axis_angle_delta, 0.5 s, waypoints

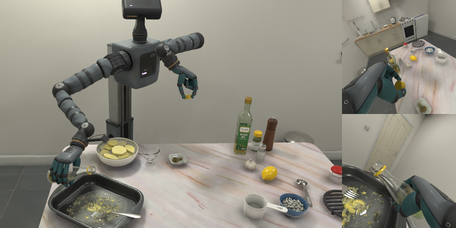R 316 -659 91, 26 -40 -88, 20 -87 45, 13, tips 15 30 123, 21 62 125, 5 55 121, -12 65 120, -28 76 109. L 444 -111 313, 28 -21 -94, -69 -72 -4, 13, tips 16 -26 124, 15 -63 124, 7 -45 63, -10 -43 56, -22 -42 51. Camera 1194 -1231 889, -54 72 -45, 78 62 6

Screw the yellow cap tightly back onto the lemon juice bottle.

right position: 2.7 1.5 2.3; rotation: 0.44 -0.90 0.00 21.4; gripper: 0.0; thumb: 0.2 2.3 -0.7; index: -0.1 -1.2 -0.3; middle: 0.0 -0.2 -0.1; ring: 0.0 -0.4 -0.1; little: 0.0 -0.2 0.0
left position: 0.0 0.0 0.0; gripper: 0.0; thumb: 0.2 -3.3 -1.3; index: 0.6 3.1 -1.6; middle: 0.0 0.1 0.0; ring: 0.0 0.0 0.0; little: 0.0 0.0 0.0
